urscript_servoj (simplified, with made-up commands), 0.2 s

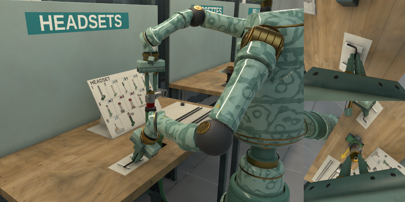R joints 114 -7 -117 71 143 -83 146, 470 70 1057, 0 1 -100, 80 60 0, 21. L joints 24 49 -48 106 47 -65 142, 464 256 819, 49 -13 -86, -83 23 -51, 4. Torso joints 380. Base. Camera 55 1084 1349, 36 -88 -30, -93 -37 -1
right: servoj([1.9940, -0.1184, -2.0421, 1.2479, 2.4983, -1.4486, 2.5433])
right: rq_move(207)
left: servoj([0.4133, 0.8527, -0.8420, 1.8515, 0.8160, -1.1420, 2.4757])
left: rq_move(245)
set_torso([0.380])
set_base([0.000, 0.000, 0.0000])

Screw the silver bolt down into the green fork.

right: servoj([1.9295, -0.0917, -1.9406, 1.2390, 2.4290, -1.5479, 2.1682])
left: servoj([0.4137, 0.8501, -0.8438, 1.8477, 0.8157, -1.1431, 2.4748])
left: rq_move(254)
set_base([0.000, 0.000, 0.0002])
